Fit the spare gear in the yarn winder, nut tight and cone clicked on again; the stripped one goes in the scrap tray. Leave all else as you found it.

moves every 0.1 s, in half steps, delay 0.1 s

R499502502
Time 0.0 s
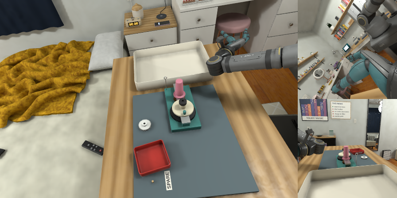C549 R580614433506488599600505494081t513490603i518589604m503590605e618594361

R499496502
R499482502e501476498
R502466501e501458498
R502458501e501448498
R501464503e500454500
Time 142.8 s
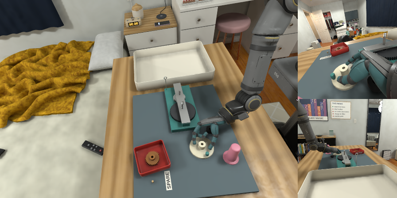C549 R527651321465556425409500542027t513512605i513565605m505537562e587560379

Rt500508499i500493499m500500499
Rt499498500i499504500m500500501
Rt500501500i500498500
Rt500503500i500497500
Ri500496500
Rt500504500i500496500
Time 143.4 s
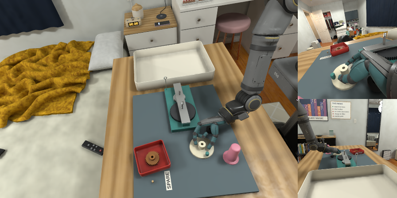C549 R527651321465556425409500542019t513517604i513560605m505537562e587560379

Rt500504500i500496500
Ri500496500
Rt500503500i500496500
Rt500504499i500495499
Rt501516495i502484494m500500498
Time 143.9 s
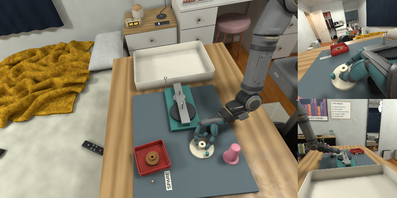C549 R527651321465556425409500542012t513522604i513556605m505537562e587560379

Rt503528489i505473488m500500497
R499498502t503531486i505471485
R499476502500502500500t503531486m500500497
R497448508500506500500i505472486m500500497
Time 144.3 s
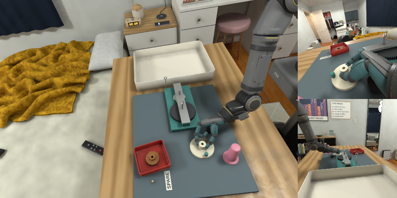C549 R527651321465556425409500542009t513524604i513553604m505537560e587560379

R493426529500514500500
R485416555500520500500m500500497
R475422580500524500500
R470428595500524500500
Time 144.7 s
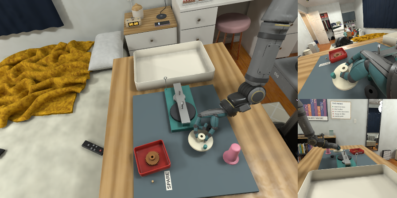C549 R525640325460556427412500548008t512524604i514553605m505537557e593551379

R468436601500526500500t506530486m500500498
R467440606500526500500
R467446606500526500500
R468456601500524500500m500501498
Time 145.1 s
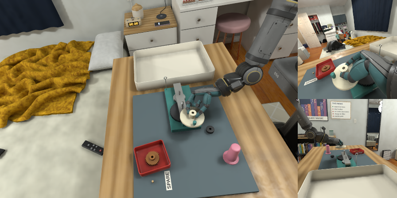C549 R520628342450556434420500561008t513524604i514553605m505537554e603542383

R476488578500522500500
R485518550500516500500
R493530524500510500500
R496522509
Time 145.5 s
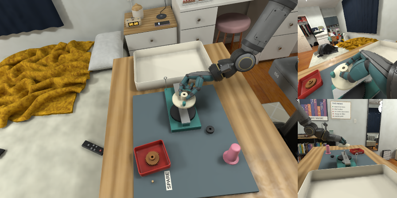C549 R515624356442556441429500570009t513524604i514553605m505538553e606539385

R498510503
hold
hold
hold
hold
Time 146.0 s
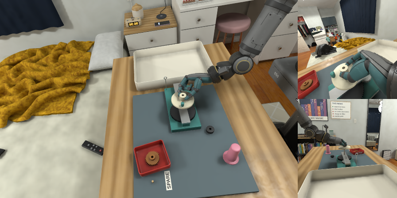C549 R515626357441556442430500572009t513524604i514553605m505538553e604541385

R499508502502500497500
R499514502502500494500
R499518502
R501518503
R502516501
